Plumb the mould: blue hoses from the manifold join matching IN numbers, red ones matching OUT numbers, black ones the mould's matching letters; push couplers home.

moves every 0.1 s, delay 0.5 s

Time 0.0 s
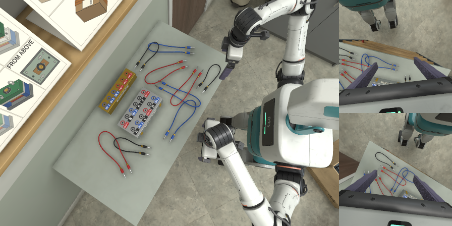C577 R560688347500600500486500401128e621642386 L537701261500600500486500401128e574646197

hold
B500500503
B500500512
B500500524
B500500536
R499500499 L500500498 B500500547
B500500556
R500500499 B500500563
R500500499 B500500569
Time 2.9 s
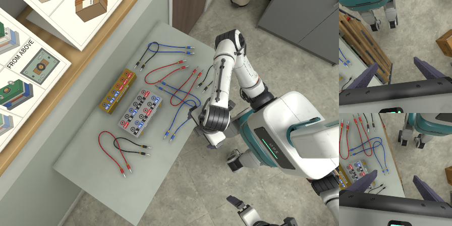C577 R530688269500600500555500416128e551642340 L570700189500600500555500417128e641646167

B545500504
B534500503
B520500502
hold
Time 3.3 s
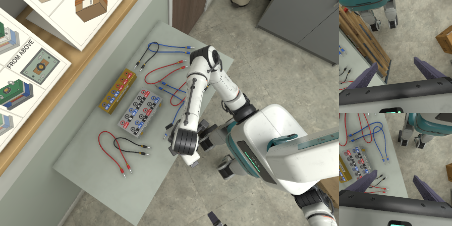C577 R508689253500600500556500417128e530642325 L550701173500600500557500418128e623646153

B499500493
B499500482
R499500500 B501500471
R498501500 L498501500 B503500461
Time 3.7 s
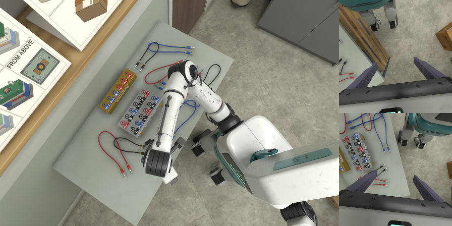C577 R493689241500600500557500418128e512642312 L535701162500600500558500418128e608646142

B503500452
B504500443
R500500501 L500500501 B504500436
L499500501 B504500431
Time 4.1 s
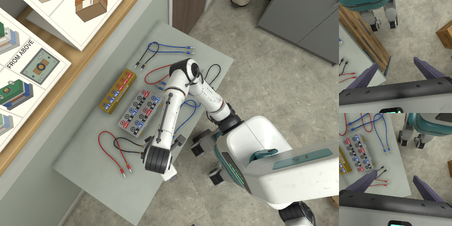C577 R493688245500600500554500416128e512642313 L533700164500600500555500416128e604646141

R500500501 B504500427
B504500423
B504499422
B504499423
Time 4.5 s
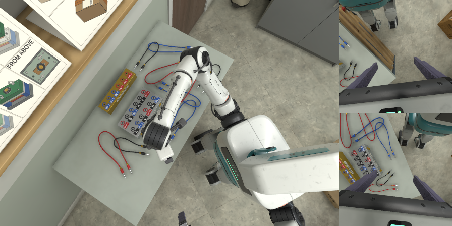C577 R492688262500600500541500409128e521642325 L519701176500600500541500409128e587646141

B504500425
B504500428
B503500434
B503500441
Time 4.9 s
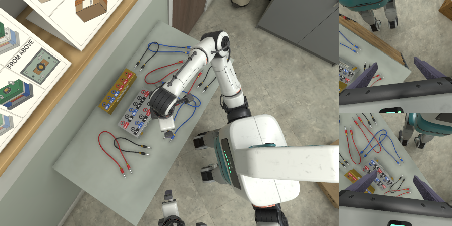C577 R497689286500600500519500402128e539642341 L503701196500600500519500402128e562646147

B503500448
B502500456
R499500499 B501500466
L500500499 B501500477
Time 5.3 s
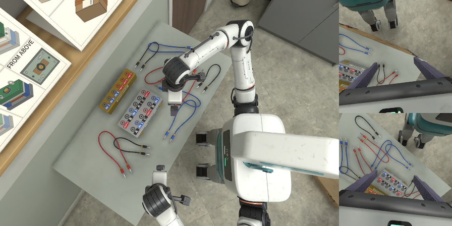C577 R506689308500600500496500400128e560642352 L492701220500600500496500400128e538646158

B501500488
R499500499
L500500499
hold
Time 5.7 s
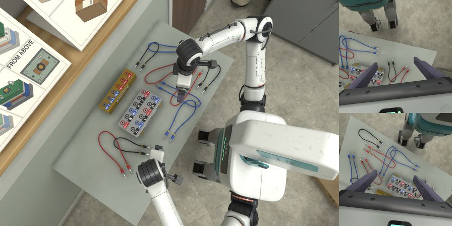C577 R515689321500600500481500402128e577642357 L488701236500600500481500402128e523646170

hold
hold
hold
L499500500500499500500
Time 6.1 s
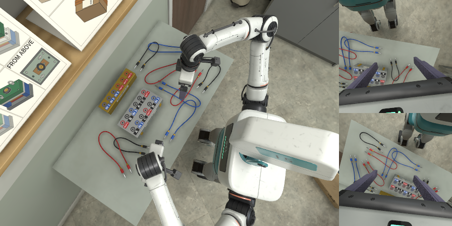C577 R517689324500600500478500402128e581642358 L487701240500600500478500402128e519646173

L498500501500497501500
L496500503500495502500e497502503
L494500505500492502500e494504505
L491500507500489503500e493505507
L489499509500487504500e492506508
L488499510500484505500e491507509
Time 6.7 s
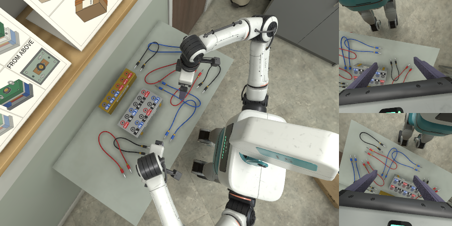C577 R517688324500600500478500402128e581642358 L487700239500600500479500402128e519646173

L486499511501481506500e490508509
L485499513503479506500e489510510
L484499515504476506500e489511511
L483499516505474506500e488513513
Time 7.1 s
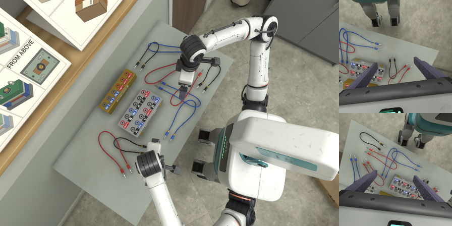C577 R517689324500600500478500402128e581642358 L484700241497600500491499400128e517647174

L482499516506472506500e487514513
L482499516508470505500e487516513
L481499517510468505500e487517514
L481500517510467504500e488518514
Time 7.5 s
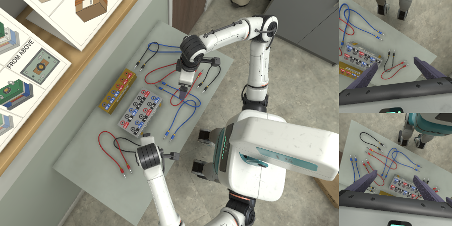C577 R517688324500600500478500402128e581642358 L478700246489599499519501402128e513651179

L481501516511465503500e488520515
L481503515512464502500e489521514
L482504513513464501500e490521513
L482505511513464500500e491521512
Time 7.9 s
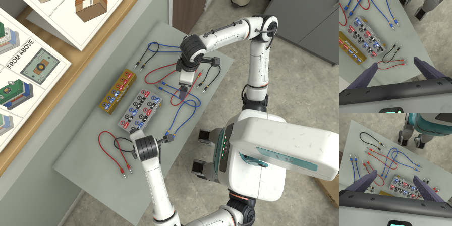C577 R517688324500600500478500402128e581642358 L471699253480598502557513419128e507657185

L483507509513464499500e492521512
L484508508513464498500e493521511
L485510506512465497500e494521511
L486511504511466496500e495520511
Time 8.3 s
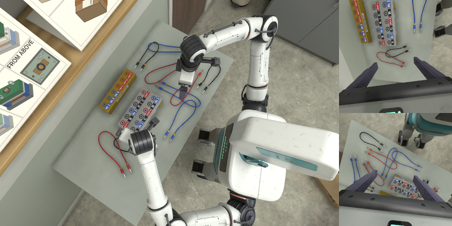C577 R517689324500600500478500402128e581642358 L462700260474596505589526462128e502665192

L487513503510468496500e496520510
L488513501509470496500e497518508
L490513500508473496500e497517507
L492512500507476496500e498515506
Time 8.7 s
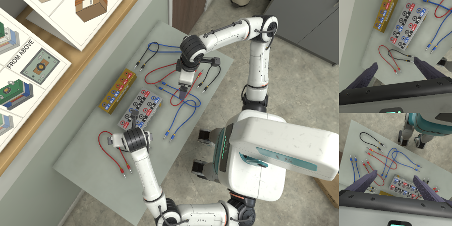C577 R517689324500600500478500402128e581642358 L455703264472595509594526520128e498675197

L494512499506479496500e498513506
L495511499504483497500e499511505
L496509499503486497500e500509503
L497506499502490498500e500505502
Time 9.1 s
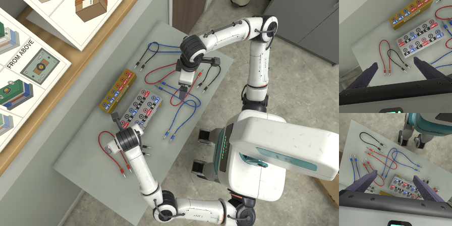C577 R517689324500600500478500402128e581642358 L449708265473596510574514566128e497683202

L498504499501494499500e500503501
hold
hold
hold
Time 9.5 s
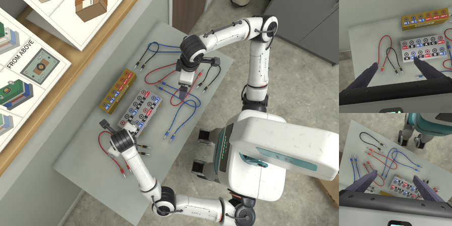C577 R517689324500600500478500402128e581642358 L446713265475596511549503587128e496689204

hold
R499500501500500501500
R498501503500500502500
R497501505499501503500e506500502
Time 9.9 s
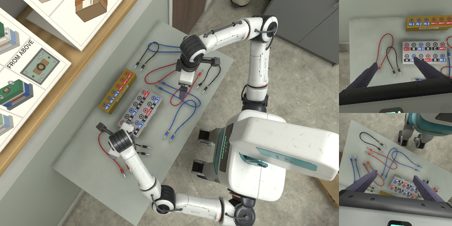C577 R517688324500600500478500402128e581642358 L445715265476597510540500592128e496690205

R496501507499501504500e509499502
R495502509499501505500e510500503
R494502511499501506500e512501505
R492502513499501507500e514502505
R491503515499501508500e516502506
R491503517498500509500e518503506
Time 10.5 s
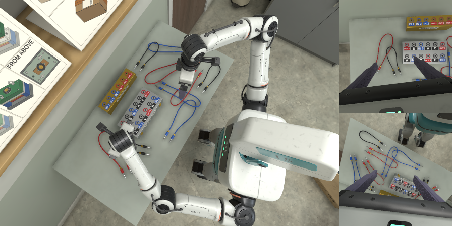C577 R516689325497600499477499403128e582642358 L445715265476597510540500592128e496690205

R490503519498500510500e521505507
R490503521499500511500e522507508
R490503522499500512500e523508509
R489504522498500513500e524509509
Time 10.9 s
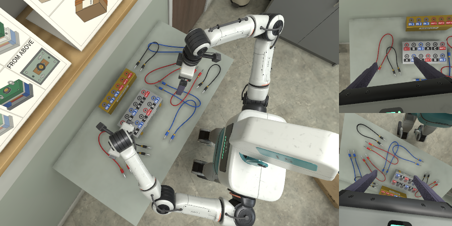C577 R514689329490599498476496403128e588642360 L445715265476597510540500592128e496690205

R489504522498499514500e524511509
R489504522499499514500e524514509
R489505521499498515500e524517509
R488505519498497516500e524519510
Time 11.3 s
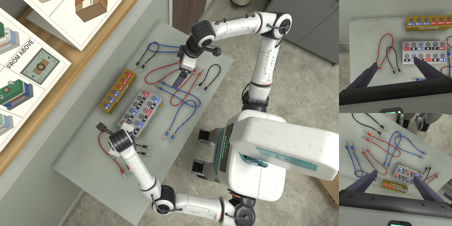C577 R509691338474596495477489403128e596644364 L445715265476597510540500592128e496690205

R488505516498497517500e522521510
R488506512499496517500e521523510
R487506507499495518500e518525511
R486504503499494519500e516527511
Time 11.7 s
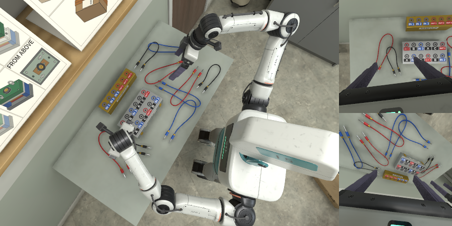C577 R504693347454589492482481403128e607650368 L445715265476597510540500592128e496690205

R485502498499494520500e513529510
R484498494500494521500e510531510
R482490493503494524500
R480479494507494528500
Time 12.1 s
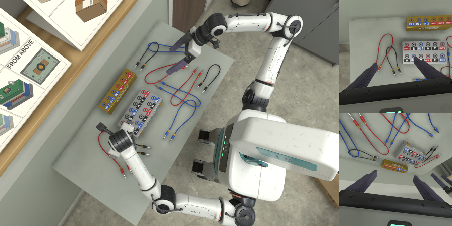C577 R499695355434574486493475403128e616659373 L445715265476597510540500592128e496690205

R481465495512495532500e499531509
R484453497516497533500e495527508
R490447497519498532500e493522507
R497446495520499530500e493518505 Le499500500
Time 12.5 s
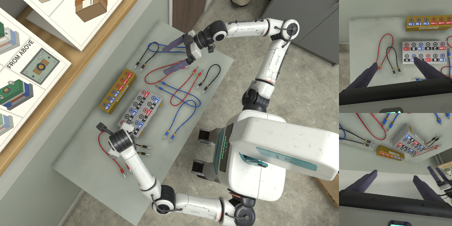C577 R492696354417551478510474404128e622672378 L445715265476597510540500592128e496690205

R503446491520499529500
R508449486521498529500e491513505
R513452480522497528500e491512505
R518458474522496526500e490510504
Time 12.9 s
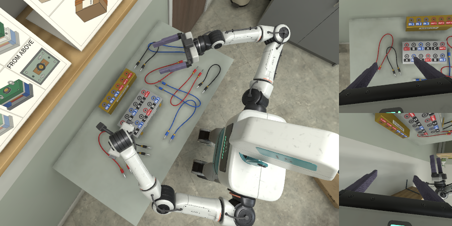C577 R484682352404512476525499403128e622686382 L445715265476597510540500592128e496690205

R521465467523495525500e489508504
R522473462524494525500e486508503
R524481459526493524500
R525491456527493522500
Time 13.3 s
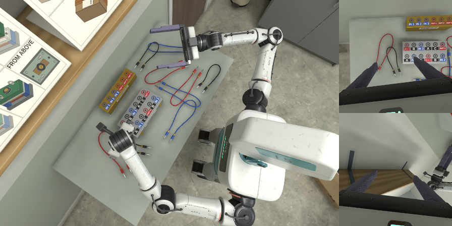C577 R485658347407476471519539410128e618693384 L445715265476597510540500592128e496690205

R524500455527493520500
R523509456527492519500e485501502 Le501500500
R520518458528493517500e485499502
R518524462529494516500e486498501 Le501500500
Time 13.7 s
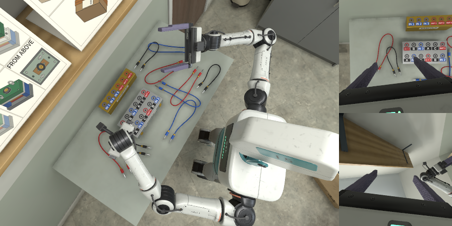C577 R494643333424456452503572430128e613697385 L445715265476597510540500592128e496690205

R514531467529494514500e486498500
R510535472529495513500e486497500
R505539478529496511500e486495500
R502540485529497510500e487495500
